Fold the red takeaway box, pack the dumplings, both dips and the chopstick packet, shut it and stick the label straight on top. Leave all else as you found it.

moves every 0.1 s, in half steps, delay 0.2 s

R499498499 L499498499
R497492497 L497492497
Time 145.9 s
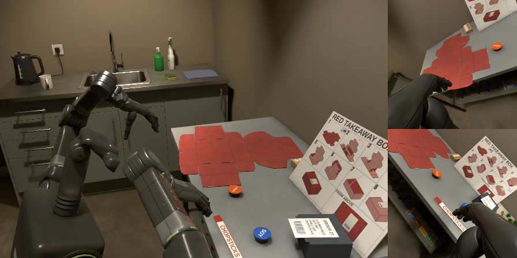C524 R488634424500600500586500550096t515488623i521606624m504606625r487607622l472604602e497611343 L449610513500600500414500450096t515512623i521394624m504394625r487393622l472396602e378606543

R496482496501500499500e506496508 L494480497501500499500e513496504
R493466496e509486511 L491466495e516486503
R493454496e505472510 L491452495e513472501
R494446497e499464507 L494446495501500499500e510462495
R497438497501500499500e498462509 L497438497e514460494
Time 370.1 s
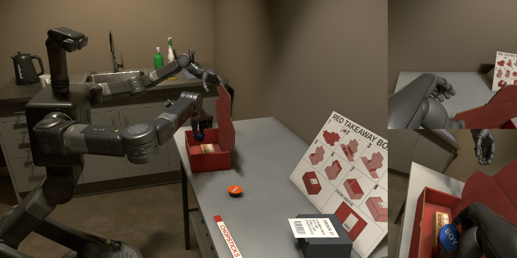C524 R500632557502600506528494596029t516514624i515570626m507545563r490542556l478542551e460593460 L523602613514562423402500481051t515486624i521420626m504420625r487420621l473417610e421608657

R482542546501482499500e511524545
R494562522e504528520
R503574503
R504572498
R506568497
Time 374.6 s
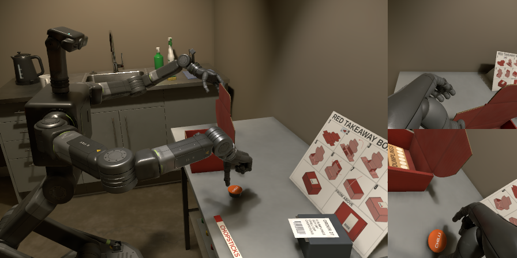C524 R532645488505600505569493572049t515503624i515591626m507544574r490540566l479539560e445600432 L523602613514562423402500481051t515486624i521420626m504420625r487420621l473417610e421607657

R500526503
R499554504
R497564503
R497550500
R499536499
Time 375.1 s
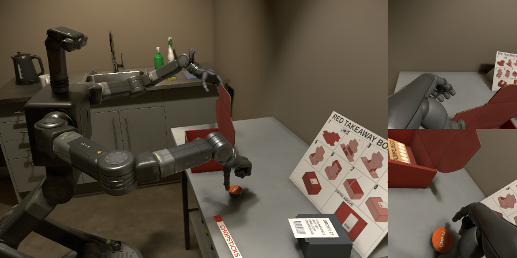C524 R532654489505600505569493572049t515503624i515591626m507544574r490540566l479539560e445604432 L523602613514562423402500481051t515486624i521420626m504420625r487420621l473417610e421607657

R497528500
hold
R497504500
hold
Rt500505500i500497500
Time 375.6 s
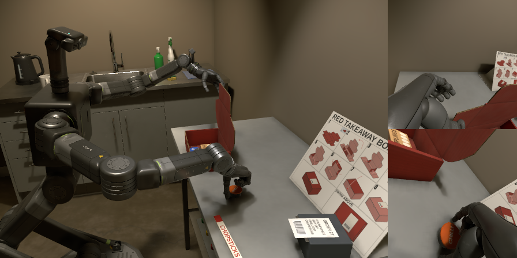C524 R532659488505600505569493573049t515503624i515591626m507544574r490540566l479539560e445607433 L523602613514562423402500481051t515486624i521420626m504420625r487420621l473417610e421607657

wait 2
Rt500504500i500497500
Rt500504500
Rt500504500i500497500
Rt500504500i500497500
Rt500503500i500497500
Rt500503500i500497500
Rt500503500i500497500
Rt500503500i500496500
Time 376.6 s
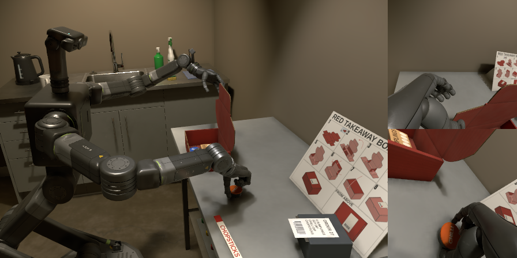C524 R532659488505600505569493572033t515514624i515582626m507544574r490540566l479539560e445607432 L523602613514562423402500481051t515486624i521420626m504420625r487420621l473417610e421607657

Rt500503500i500496500
Rt500504500i500495500
Ri500495500
Rt500501500
Rt501506499i501493499m500500498r500501499l500501498
Rt501509499i501492499m500500497r500500497l501500497
Rm500500497l501500497
R500494500t500510499i500491499m500500497r500500497l501500497
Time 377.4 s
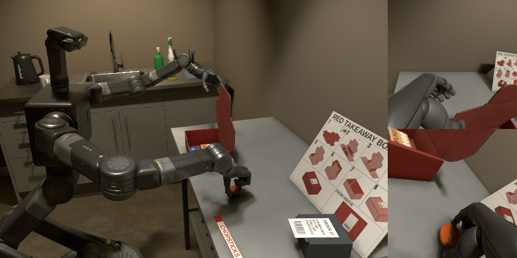C524 R532659488505600505569493572028t515517624i515576626m507544572r490540564l479539558e445607432 L523602613514562423402500481051t515486624i521420626m504420625r487420621l473417610e421607657

R500484500m500500497r500500497e504488501
R499466501m500500497r500500497l500500498
R497448500m500500497r500500497l500500498
R497434500
R497430500m500500497r500501497l500501498
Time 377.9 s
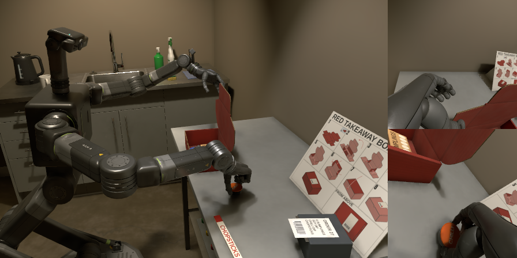C524 R532654489505600505569493572026t515518624i514576626m507544568r490540560l479539554e445604432 L523602613514562423402500481051t515486624i521420626m504420625r487420621l473417610e421607657

R497444500
R497468500m500500497l500501498
R499490499
Rm500501498r500501499l500501499
hold
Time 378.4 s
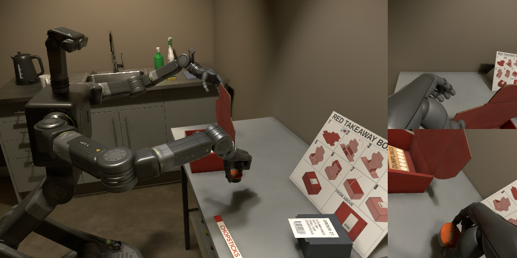C524 R532643488505600505569493572026t515518624i514576626m507544564r490541557l478541552e445600432 L523602613514562423402500481051t515486624i521420626m504420625r487420621l473417610e421607657

hold
Rr499502499
hold
R497500500
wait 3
R475482537500488500500
